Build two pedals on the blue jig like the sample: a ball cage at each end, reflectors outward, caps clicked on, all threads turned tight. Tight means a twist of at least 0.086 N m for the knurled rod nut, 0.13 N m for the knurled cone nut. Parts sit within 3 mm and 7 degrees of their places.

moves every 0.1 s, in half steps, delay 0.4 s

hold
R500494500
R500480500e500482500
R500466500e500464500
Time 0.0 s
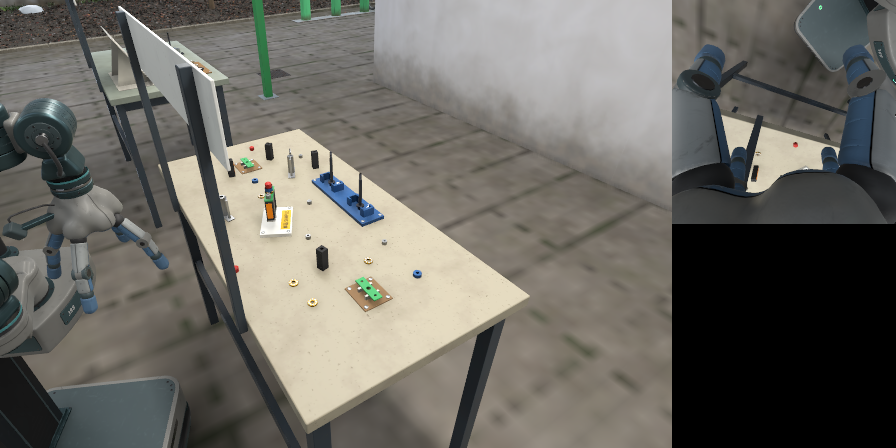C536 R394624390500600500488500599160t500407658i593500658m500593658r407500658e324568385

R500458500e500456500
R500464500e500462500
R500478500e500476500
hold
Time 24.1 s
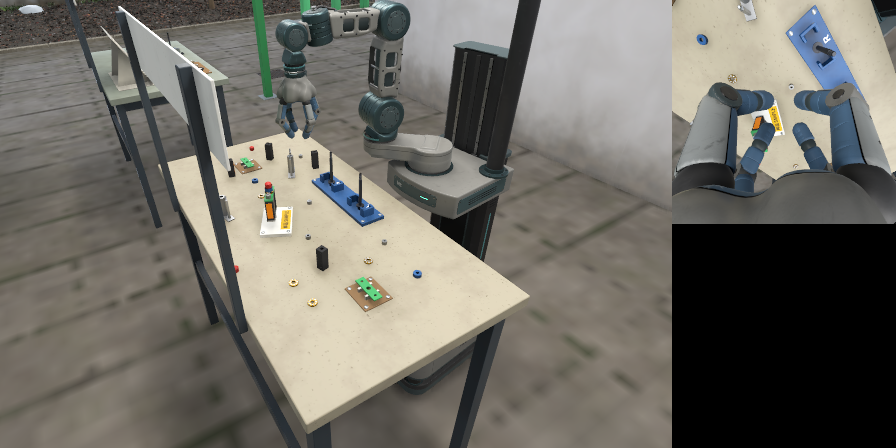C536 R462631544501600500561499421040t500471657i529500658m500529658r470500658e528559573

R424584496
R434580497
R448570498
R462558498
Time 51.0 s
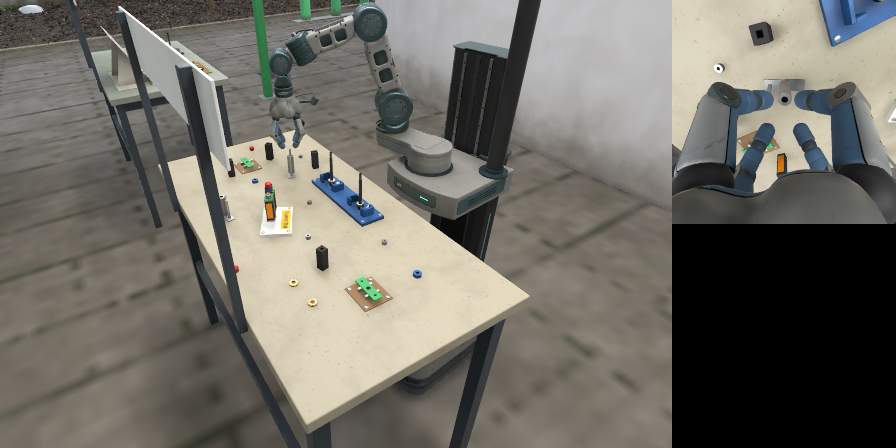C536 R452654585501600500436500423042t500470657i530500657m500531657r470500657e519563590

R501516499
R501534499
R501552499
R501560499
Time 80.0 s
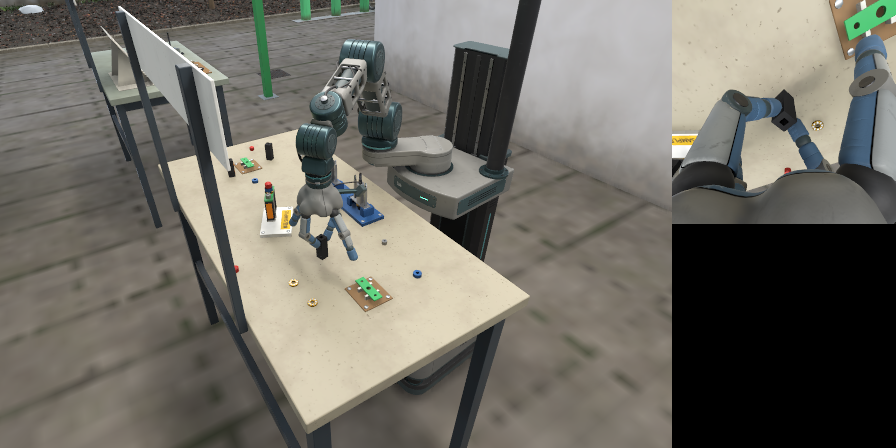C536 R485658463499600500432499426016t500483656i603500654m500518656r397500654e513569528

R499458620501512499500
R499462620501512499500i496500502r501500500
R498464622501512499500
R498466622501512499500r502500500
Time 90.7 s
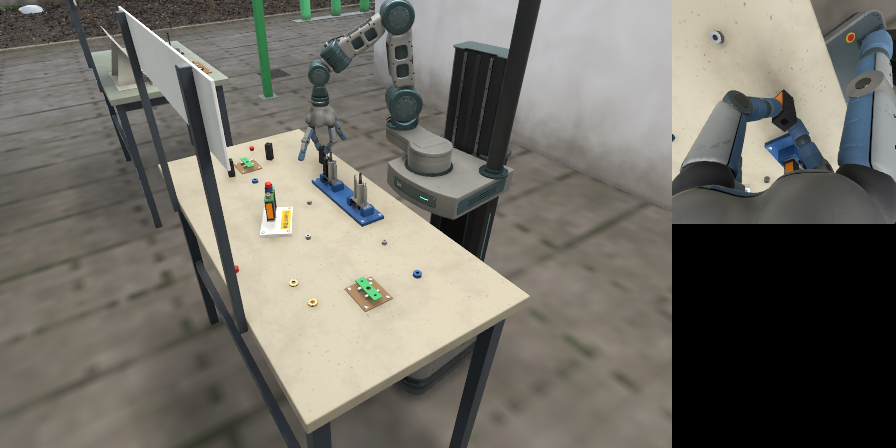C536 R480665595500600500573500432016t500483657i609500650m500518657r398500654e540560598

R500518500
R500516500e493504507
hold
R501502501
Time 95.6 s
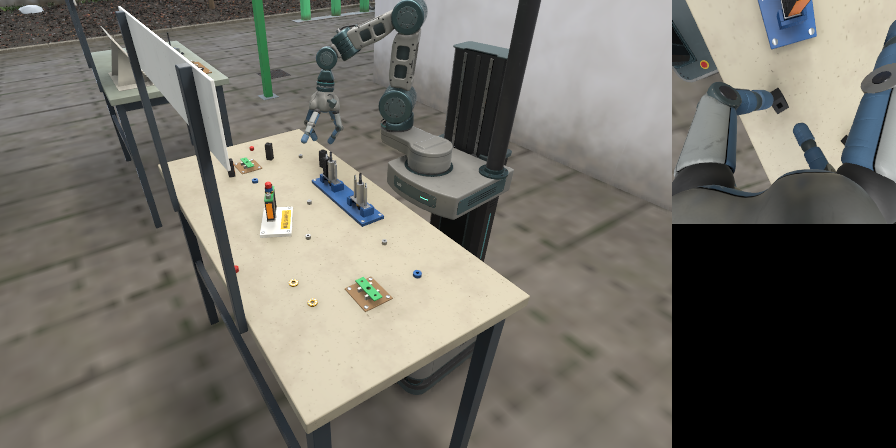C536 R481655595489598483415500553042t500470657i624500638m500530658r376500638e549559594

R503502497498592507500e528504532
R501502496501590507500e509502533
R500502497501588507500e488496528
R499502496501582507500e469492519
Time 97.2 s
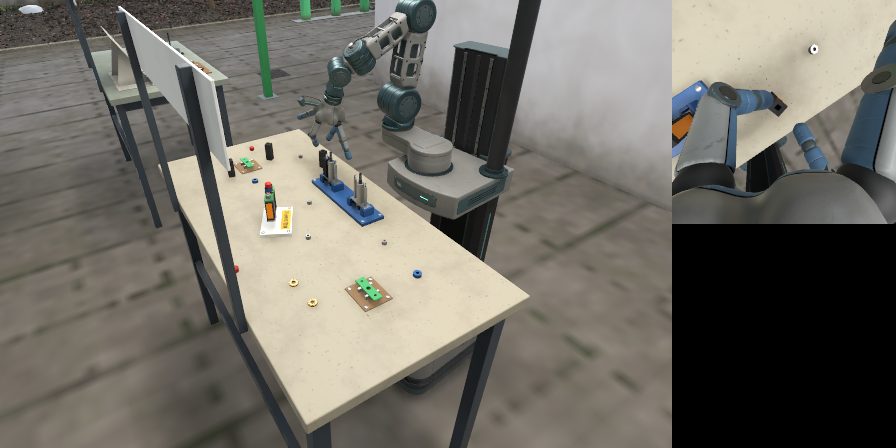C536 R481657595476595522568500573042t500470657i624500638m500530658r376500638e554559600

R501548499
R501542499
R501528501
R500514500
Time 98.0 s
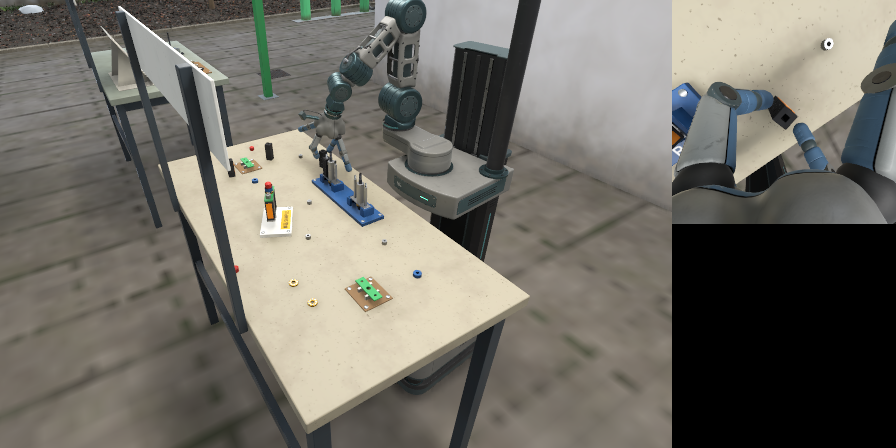C536 R481669595476595522568500573042t500470657i624500638m500530658r376500638e546559597

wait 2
Rt500505500m500494500
Rt500505500m500494500
Rm500494500
Rt500505500m500494500
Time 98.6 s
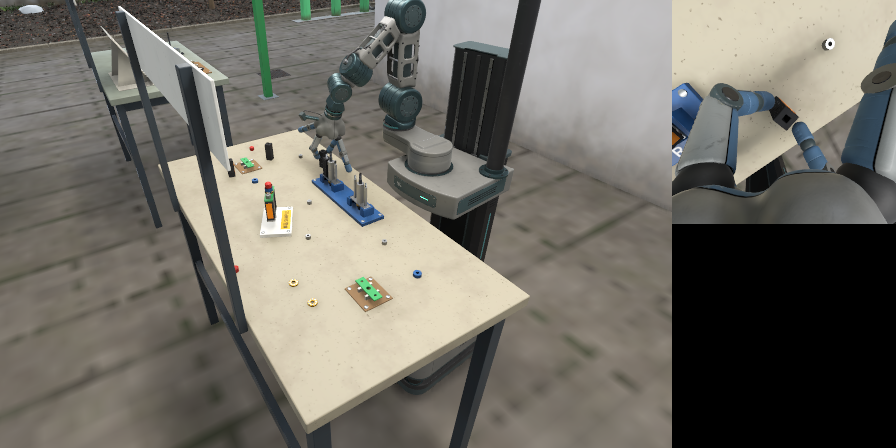C536 R481669595476595522568500573033t500474657i624500638m500526658r376500638e546559596

Rt500505500m500494500
Rt500505500m500497500
Rt500503498m500493496r501500501
Rt500507496i497500503m500486492r504500503
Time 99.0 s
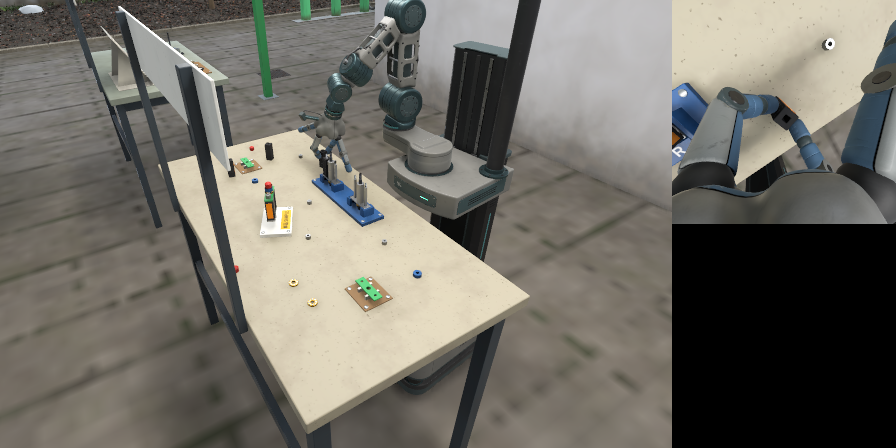C536 R481669595476595522568500573023t500478657i624500638m500520658r376500638e546559596

Rt500511493i493500506m500480488r507500506
Ri493500506m500482490
Ri493500506m500482490r507500505
Ri493500505r507500505
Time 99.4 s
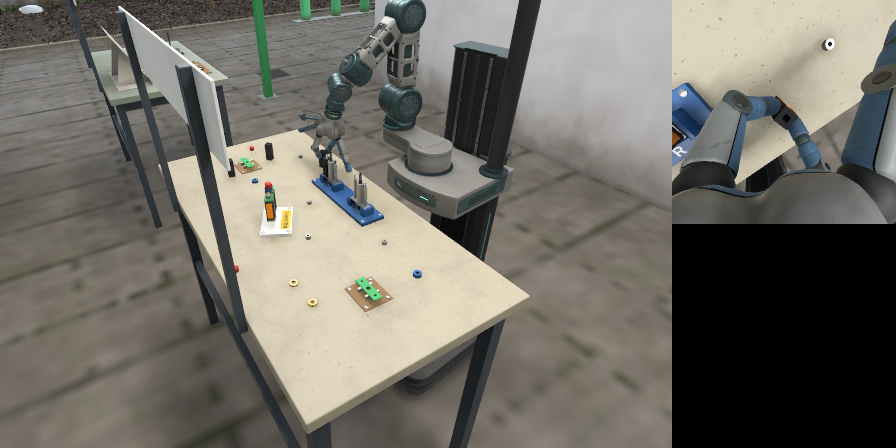C536 R481669595476595522568500573018t500481658i624500638m500518658r376500638e546559596

Ri493500505r507500505
Rt500511495i493500505r507500505
R500490500i493500505r507500505
R500476500500498500500i493500504r507500504
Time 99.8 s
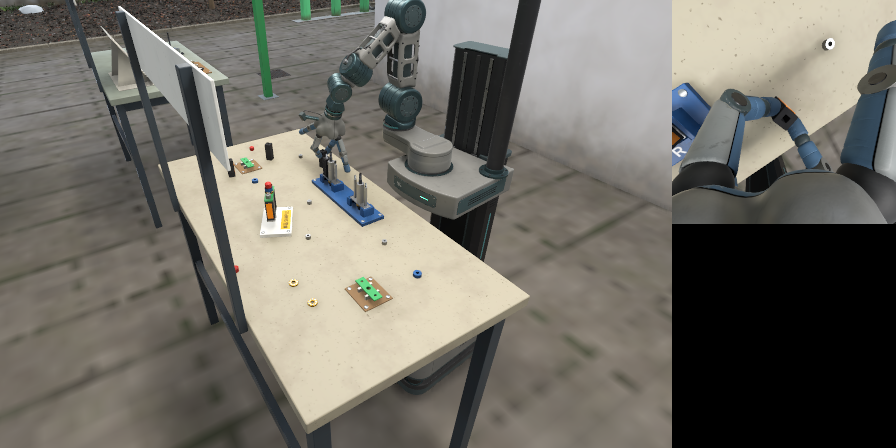C536 R481669595476595522568500573016t500482656i617500644m500517657r383500644e546559596

R501462496500486500500i496500502r507500504
R504452487500464500500i499500500r506500503
R506446480500442500500i497500502r507500503
R509446475500426500500i495500503r506500503
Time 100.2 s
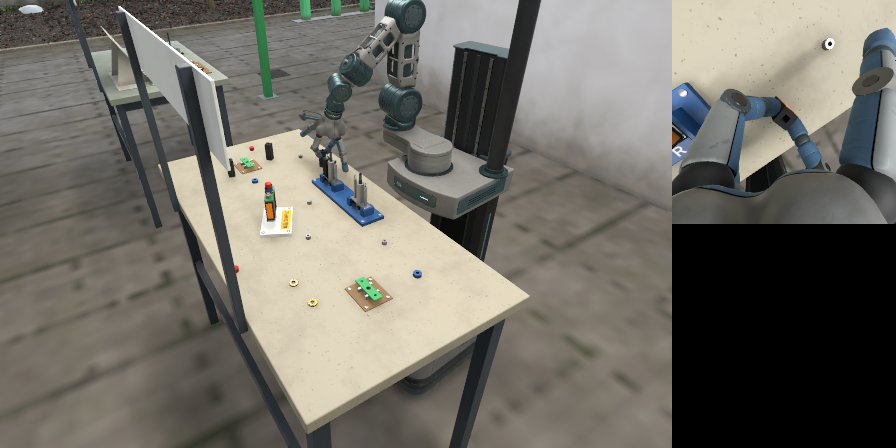C536 R481668595476595522568500573016t500482656i609500650m500516657r391500650e547559597

R510452470500418500500
R509456466500414500500i499500501
R509460466500412500500e533490499
R509464466500412497500e513486493
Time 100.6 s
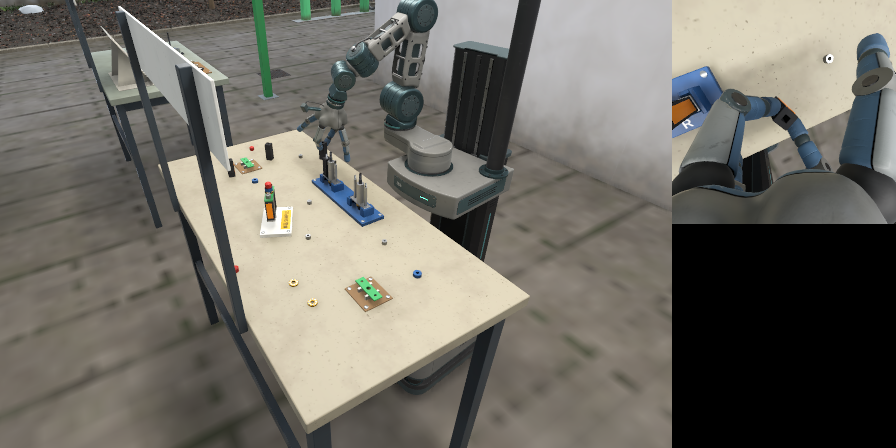C536 R482659592471594515547500588016t500482656i605500652m500516657r399500654e558560602

R509468466499412499500i504500497e500492489
R506470466499410499500i506500496
R506470466499410499500i504500497
R506472463499410499500i499500501
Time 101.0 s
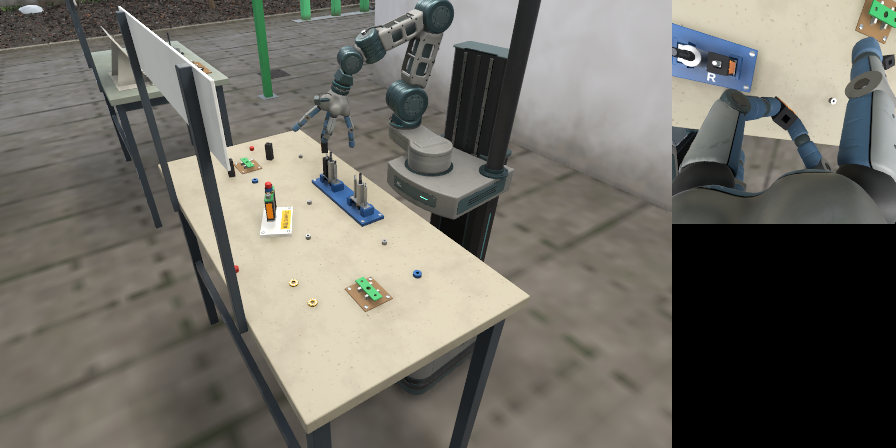C536 R483649584467594496486499599016t500482657i602500654m500516657r403500656e569560605

R508474459499410499500
R506476458499412499500
R508476456499412499500i502500499
R509476452499412499500i505500497
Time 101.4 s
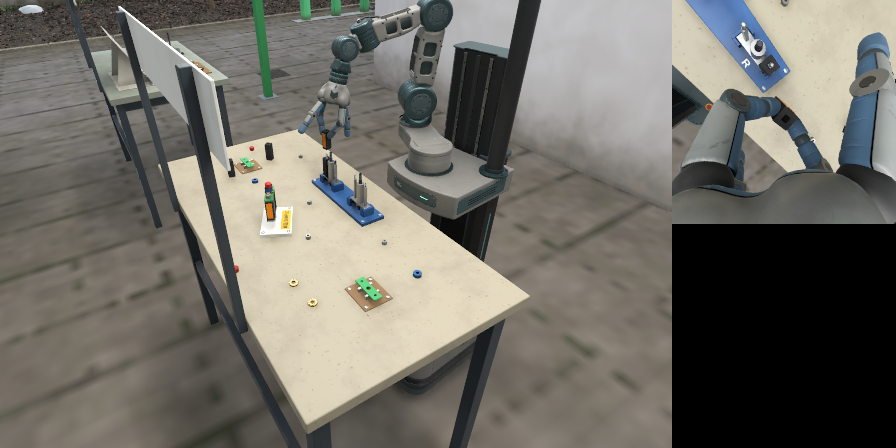C536 R486642577477595477428499569016t500482656i607500651m500516657r403500656e568559603

R509478449499420499500
R511480448499428499500
R512486449499442499500
R511496454501460499500
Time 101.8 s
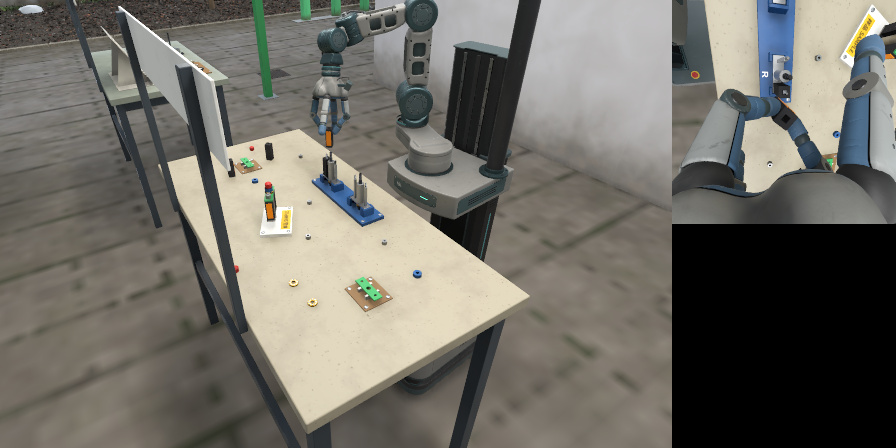C536 R488636567497595468400499509016t500482656i605500653m500516657r403500656e556559602

R509506461500476500500
R506514475
R503514489499500499500
R501508496
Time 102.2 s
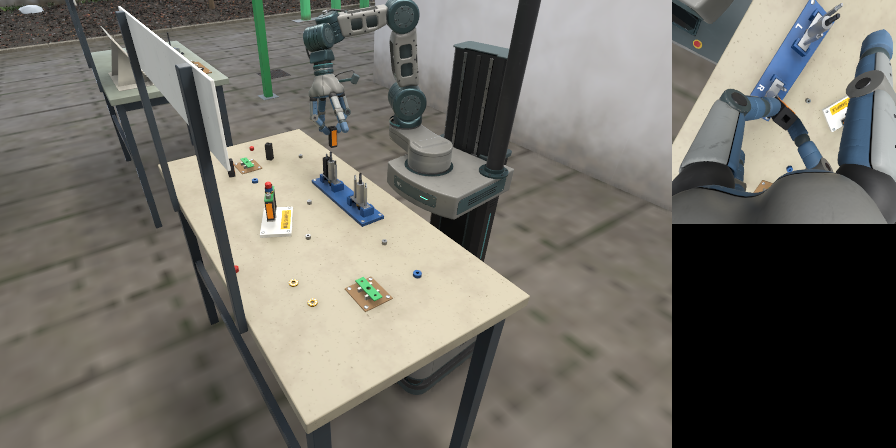C536 R491631557514595471410500457016t500482656i609500650m500516657r403500656e542559598

hold
hold
hold
R500514500
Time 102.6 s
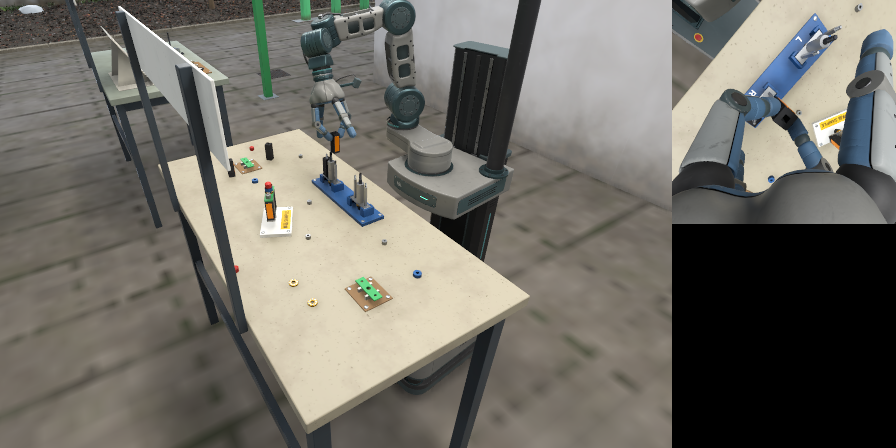C536 R492634551517595472415500447016t500482656i609500650m500516657r403500656e539560597

R500528500
R501530499
R500524500
R500520500
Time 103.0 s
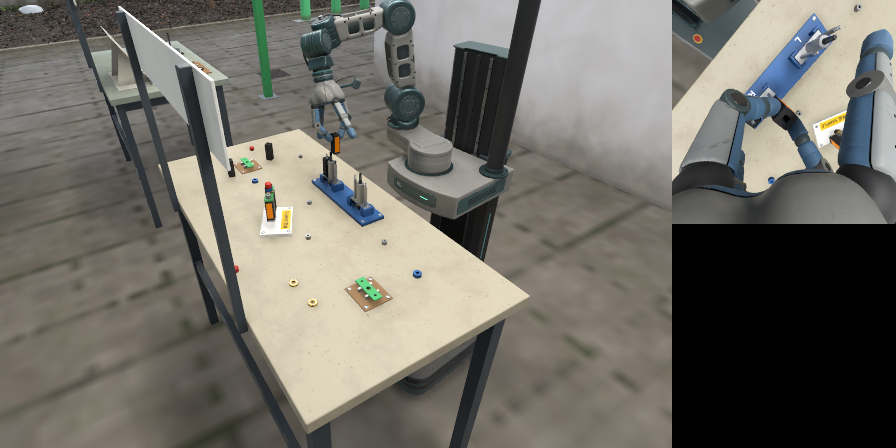C536 R492635551517594472415500448016t500482656i609500650m500516657r403500656e540560597

R500520500
R501522501
R500526500
R501540499e494508500
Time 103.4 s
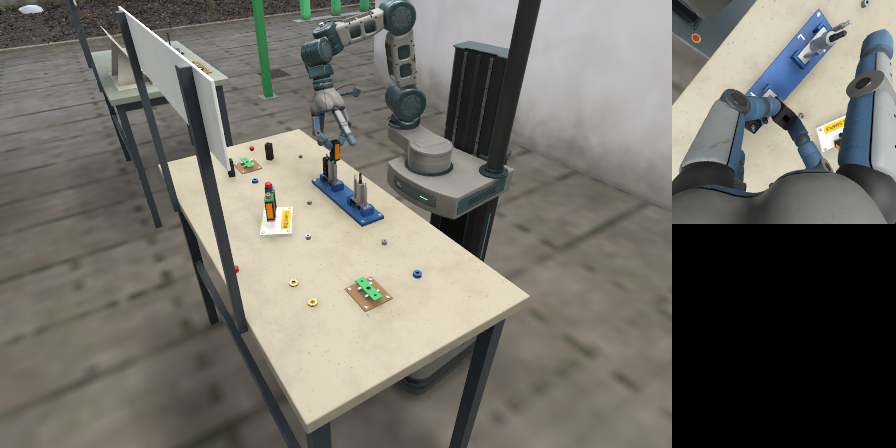C536 R492641551517594472415500448016t500482656i609500650m500516657r403500656e540560597

R500554500e492512500
R501558501
R500554500
R500542500
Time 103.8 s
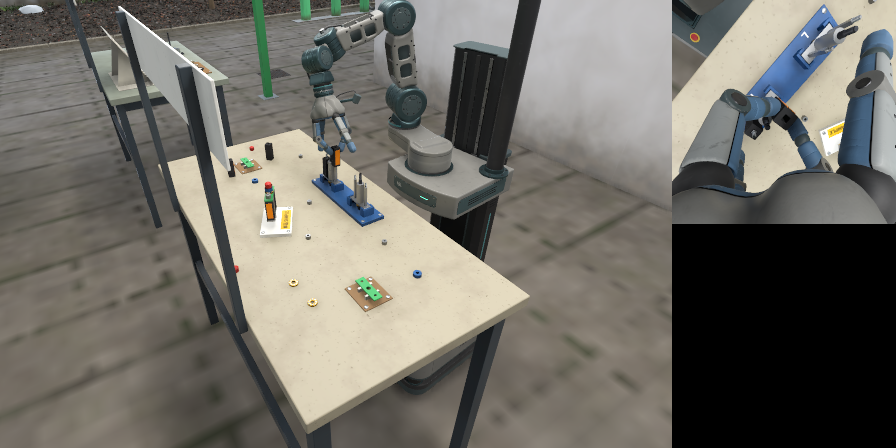C536 R492646551517594472415500447016t500482657i609500650m500516657r403500656e539560596

R500524500
R501510501
hold
R500500500
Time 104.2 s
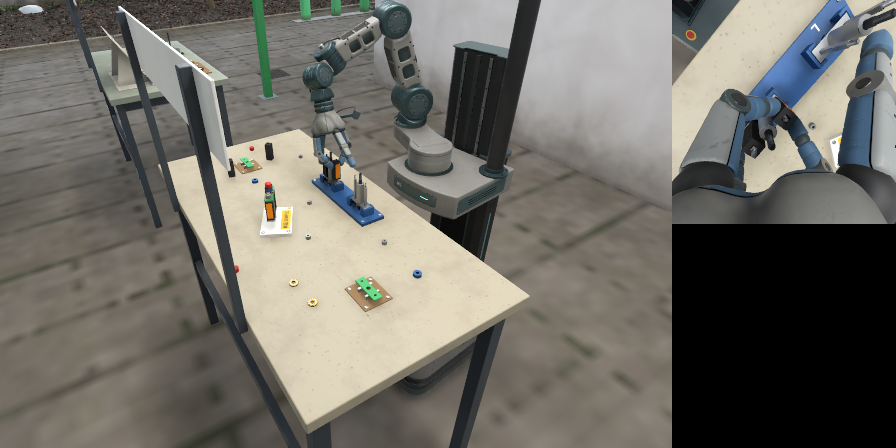C536 R492658551518594472415500447016t500482656i609500650m500516657r403500656e536562595

hold
Rt500508496m500486493
Rt500503499m500495498
Rt500499500m500501500
Rt500497500m500503500
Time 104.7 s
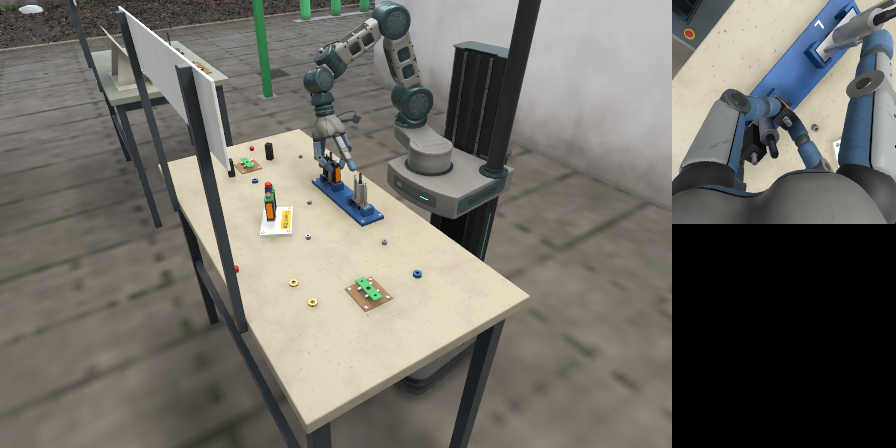C536 R492660551517594472415500448016t500482656i609500650m500516657r403500656e535562595

Rt500495500m500505500
Rt500492500i507500495m500509499r487500493
Rt500494501m500508500r482500490
Rt500498501m500505500r482500489
Ri506500495m500501500r486500490
R500498500t500497500i506500495m500504500
R500486500i506500495r494500495
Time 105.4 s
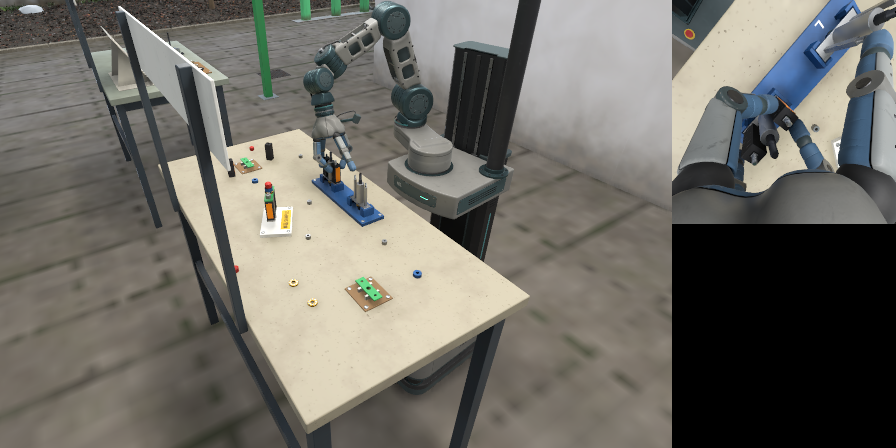C536 R492660551517594472415500448027t500476657i610500650m500522657r401500655e535563595

R500470500i505500495r494500495
R499452501i504500496
R494440506501502501500t500499500i503500497
R478444521504506501500
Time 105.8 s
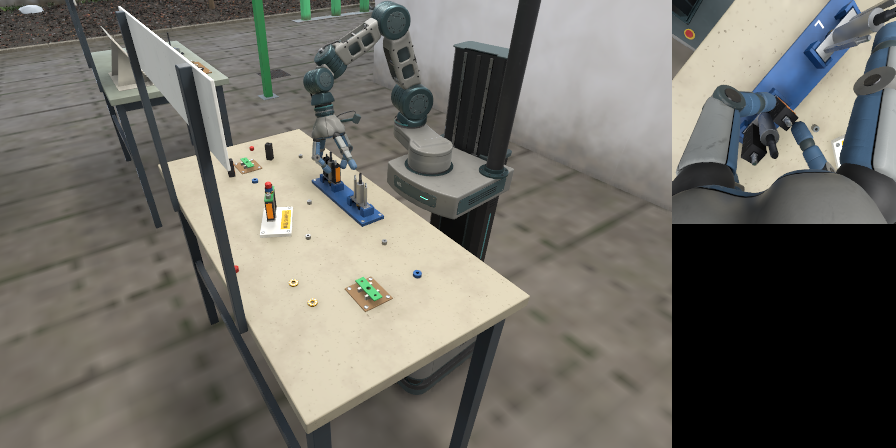C536 R492660551517594472415500448037t500472658i619500643m500528657r381500643e536562595

R458454537508512503500
R440468556513520504500
R431478564515526507500
R430488568518530507500
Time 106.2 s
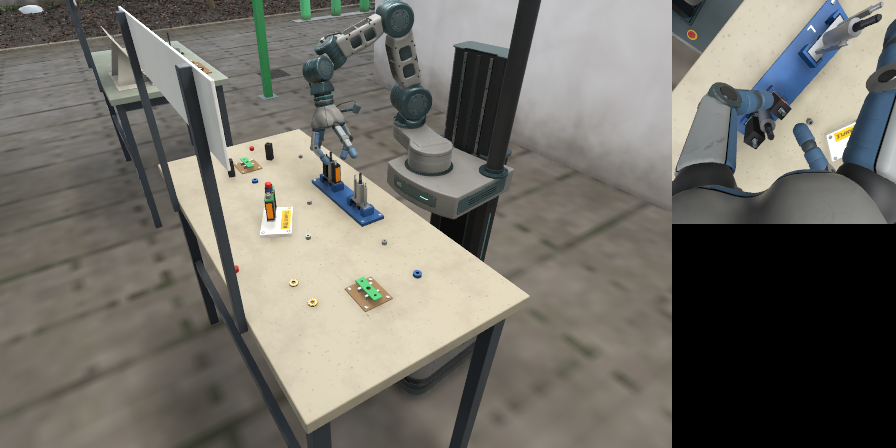C536 R492650551516595472414499448041t500470657i623500639m500530657r377500639e539561596

R430496568521532507500
R430502565524532507500
R430506562524532507500
R430508562524534505500
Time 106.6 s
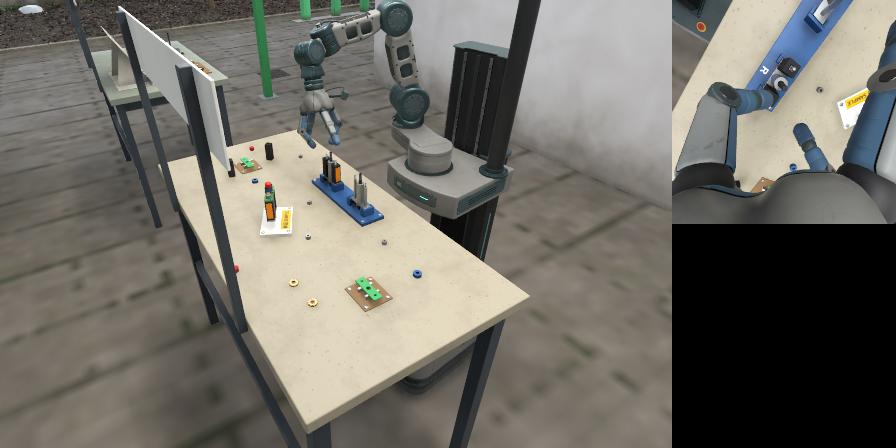C536 R480643562509597478408500460042t500469658i624500638m500530657r376500638e538561598

R431510564525534503500e449520482
R430514562527534502500
R431516564525534500500
R425520564525532500500
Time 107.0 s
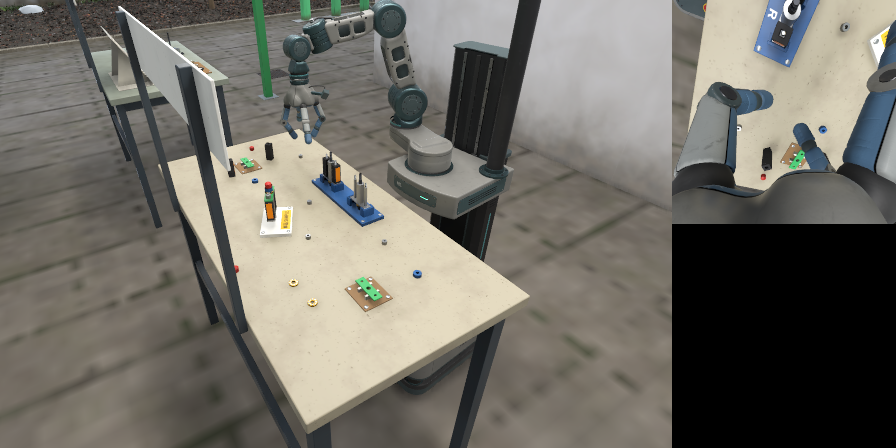C536 R465643577502600492401500483042t500469658i624500638m500530657r376500638e532562597

R427526565524530499500
R431530564521526499500
R434532561517522497500
R443534553514514497500
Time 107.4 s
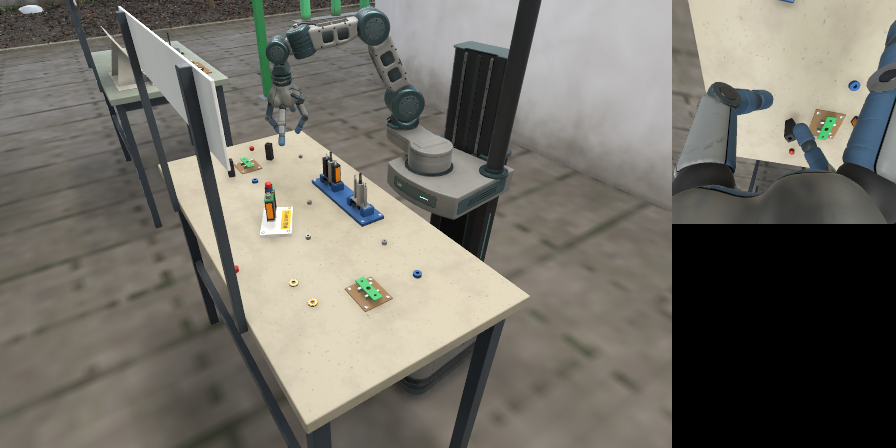C536 R450645591502600509400501509042t500469658i624500638m500530657r376500638e519566593

R455534540510506499500
R474530525
R488524514
R494512506501500501500
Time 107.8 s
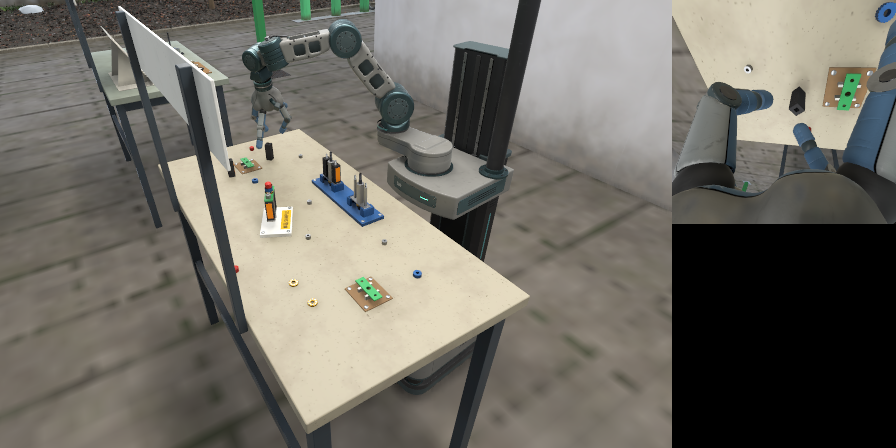C536 R435650606507598521404501528042t500469658i624500638m500530657r376500638e498574587

hold
hold
R501500501
R500502500
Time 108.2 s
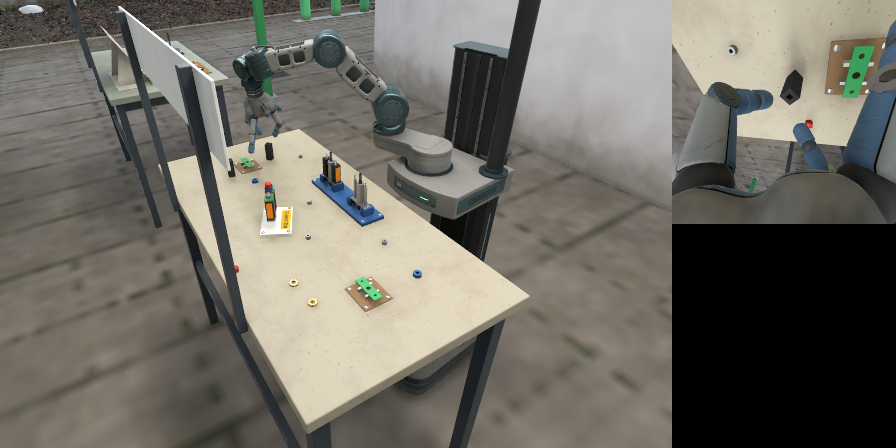C536 R429657612508597524405500531042t500469658i624500638m500530657r376500638e489580586

R500512500504498499500
R501524499507498499500
R501540496509496497500
R503548497509496497500e490522496
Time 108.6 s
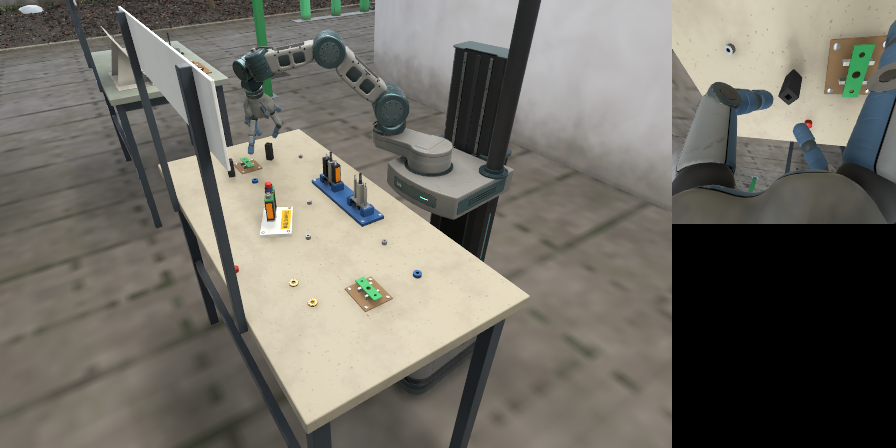C536 R429657612508597525405500531042t500469658i624500638m500530657r376500638e489580586

R501542499
R500530500
R501516499500500500500
hold
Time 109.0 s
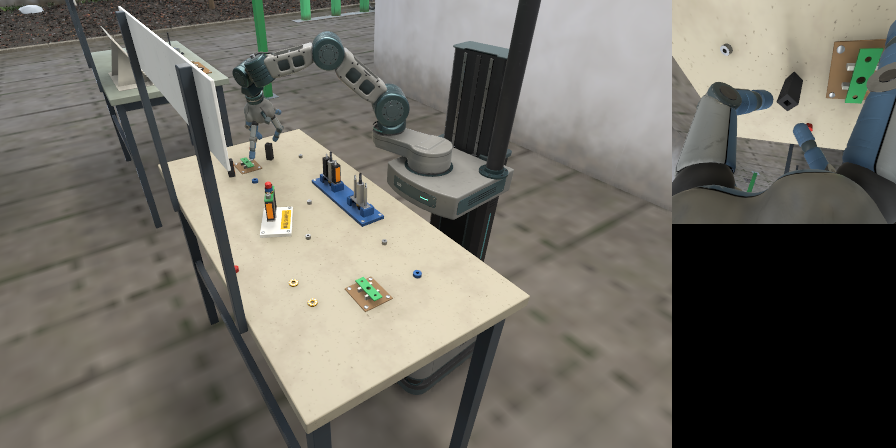C536 R429664612509595530404500529042t500469658i624500638m500530657r376500638e487583585

hold
hold
hold
hold
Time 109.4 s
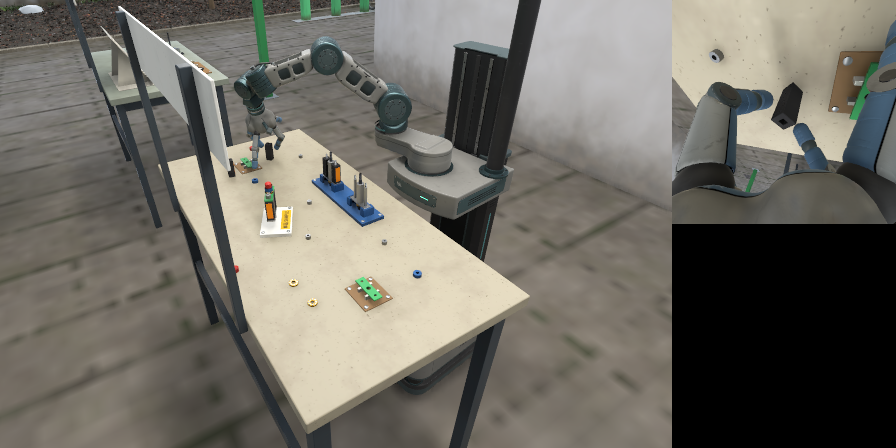C536 R429669612509595531404500529042t500469658i624500638m500530657r376500638e487585585

Rt500505500m500495500
hold
Rt500505500
Rt500505500m500495500
Rt500505500m500495500
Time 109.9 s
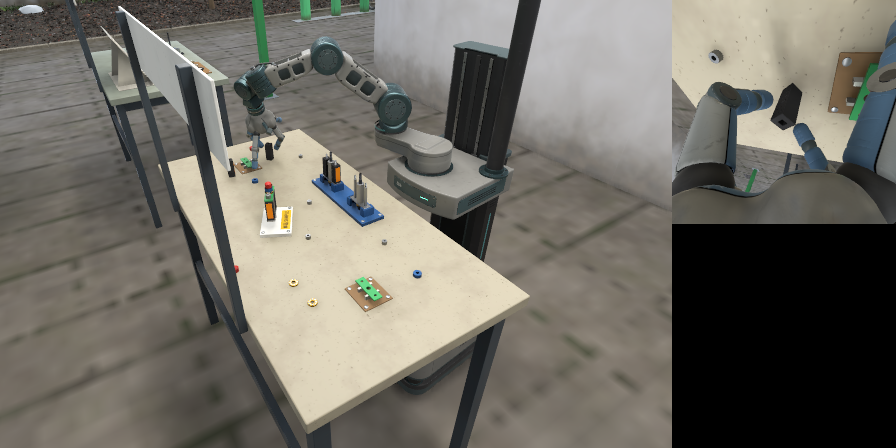C536 R429669612509595531404500529042t500469658i624500638m500530657r376500638e487584585

Rt500505500
Rt500505500m500495500
Rt500505500m500495500
Rt500505500m500495500
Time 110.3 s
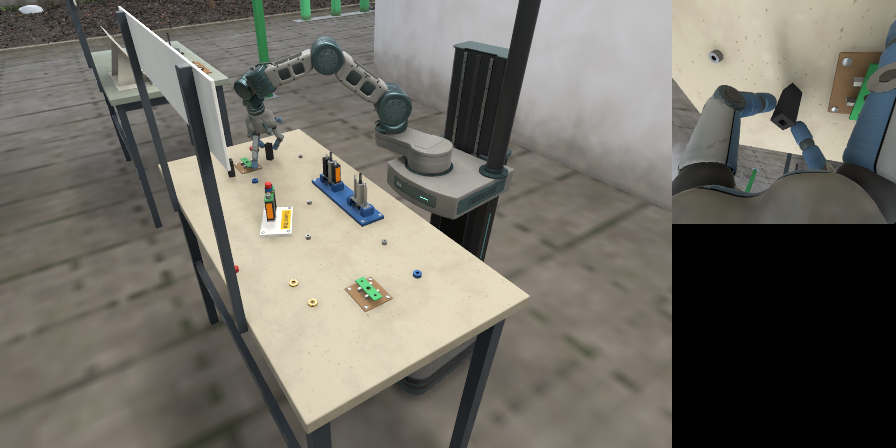C536 R429669612509595531404500529031t500475658i624500638m500525657r376500638e487584585

Rt500501499m500499499
Rt500505497i498500502m500492496r501500501
Rt500509495i494500505m500485492r505500504
Rt500512494i493500506m500482490r507500506
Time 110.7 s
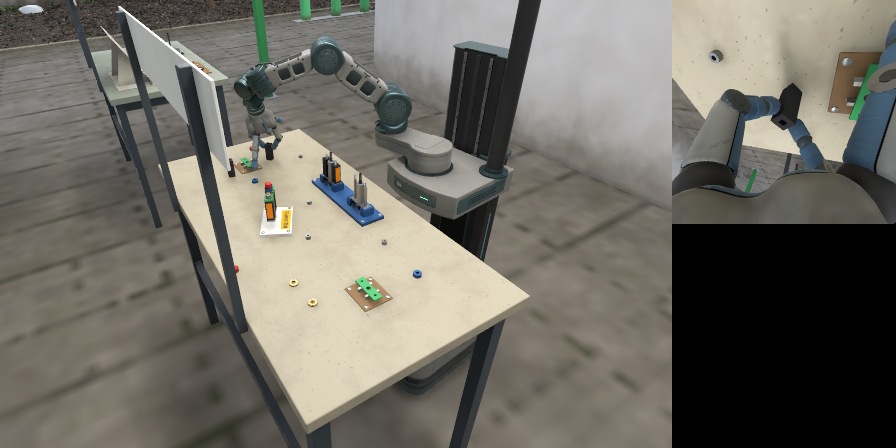C536 R429669612509595531404500529020t500481658i624500638m500520658r376500638e487584585

Ri493500505r507500506
Ri493500505m500483491r507500505
Ri493500505r507500505
Ri493500505r507500505
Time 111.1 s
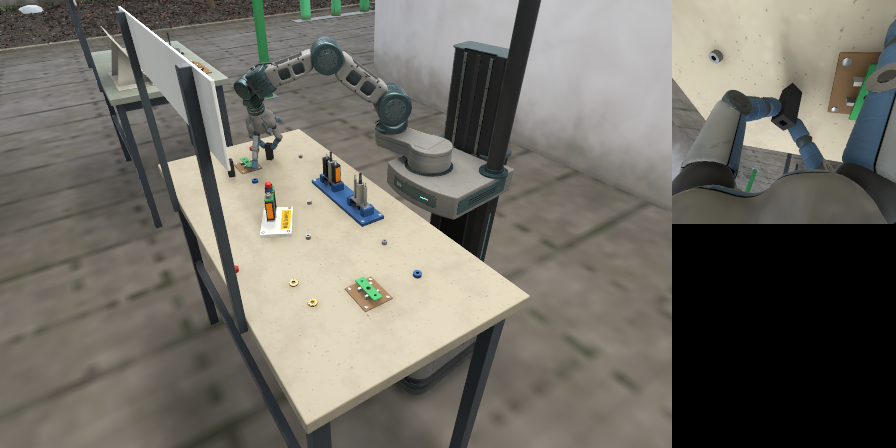C536 R429669612509595531404500529017t500483657i621500641m500519657r379500641e487584585

Ri493500505r507500505
Ri493500504r507500505
R500490500i493500504r507500504
R500476500i492500504
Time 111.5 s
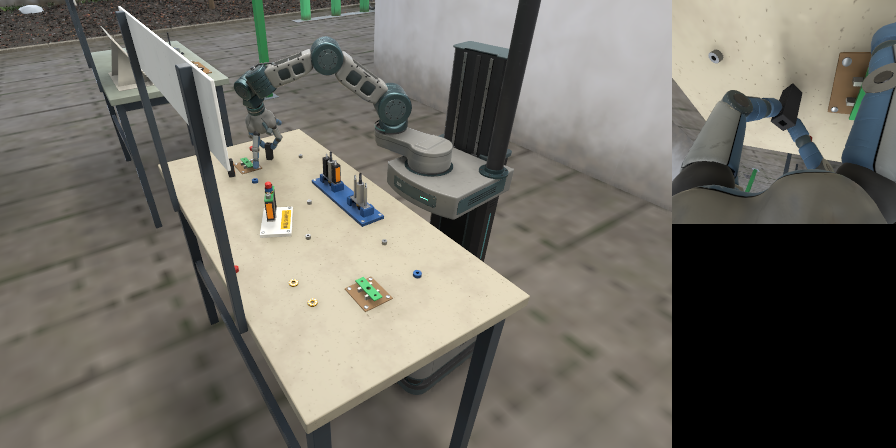C536 R429669612509595531404500529016t500483657i614500646m500518657r386500646e487584585

R510458490500498500500
R526442472500496500500i495500503r504500502
R545436451500490500500i496500502r505500502
R563438433501484499500
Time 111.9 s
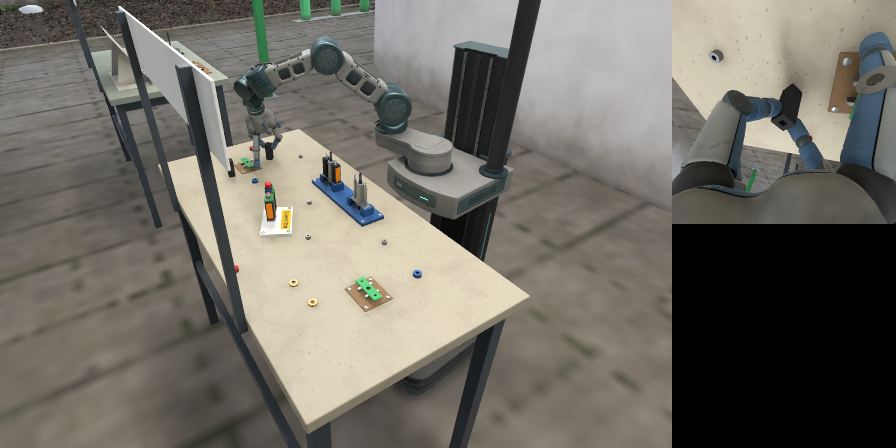C536 R429668612509595531404500529016t500483657i606500651m500518657r394500652e487584585

R575444422501478499500i498500501r504500502
R579450415500474497500
R581456417500474497500e581466491
R581462417499472499500
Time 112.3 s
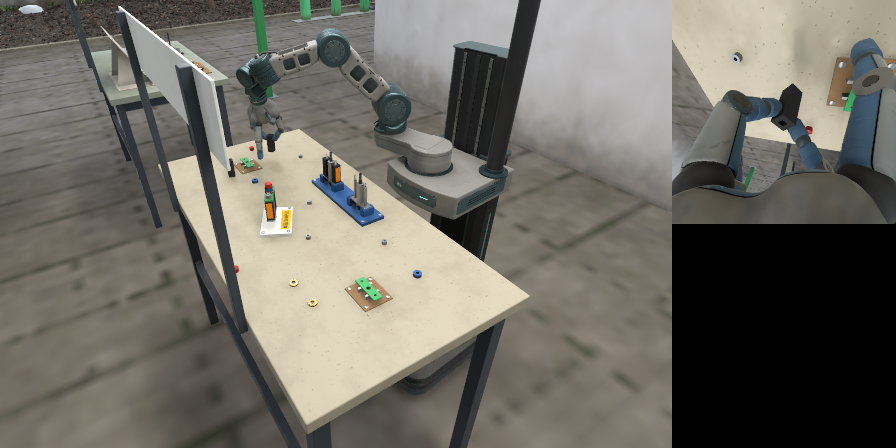C536 R434657606507595531403499525016t500483657i599500655m500518657r399500654e494577583

R582466415499470499500
R582468412500468497500
R582470412500468497500
R582472412500468497500
